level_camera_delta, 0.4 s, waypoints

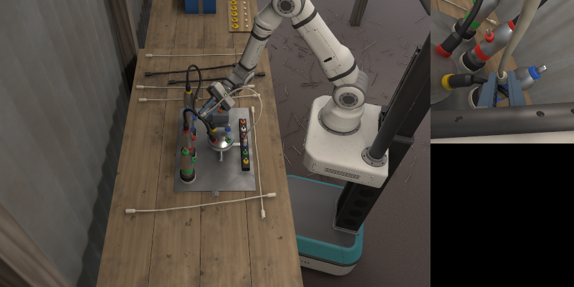R -43 1073 1021, -69 31 -66, -59 -77 25, 14. Base. Camera 2057, 0 77 63, 100 0 0

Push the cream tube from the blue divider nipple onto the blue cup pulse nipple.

R493504499501501499486 B501500500
